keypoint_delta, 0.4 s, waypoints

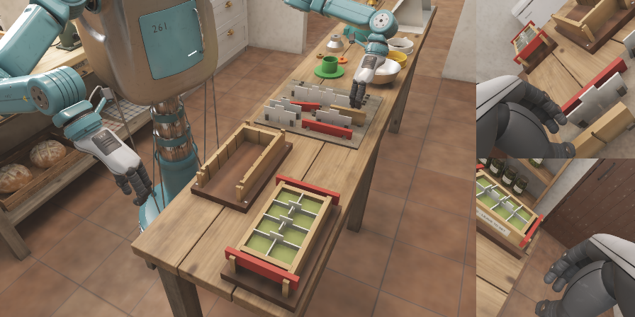R -227 477 495, 0 100 0, 79 0 -61, 22, tips 15 28 125, 24 66 126, 7 65 125. L 324 586 958, 0 100 0, 49 0 87, 23, tips 15 -28 124, 24 -66 125, 7 -65 126. Base. Camera 1479, -4 63 77, 100 6 0

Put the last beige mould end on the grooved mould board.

R500500500496500503504500497t500500500i500500500m500500500 L498546501502500505498501497t500501501i500499500m500500500 B500500500
